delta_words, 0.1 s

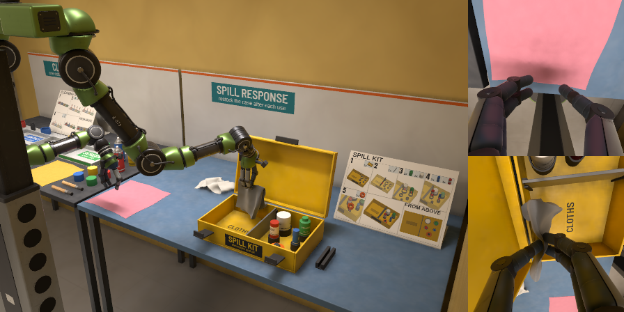R 55 743 1515, 0 100 0, -54 0 -84, 0, tips 0 -11 144, 12 3 146, -12 3 146. L -554 809 1665, 0 100 0, 84 0 -54, 40, tips 0 29 145, 12 -28 146, -12 -28 147. Base. Camera 1736, 0 38 93, 100 1 0

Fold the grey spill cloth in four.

R down 1 near 1t500520490i500486493m500484492 L close 1t500500500i500499500m500499500 B500500500
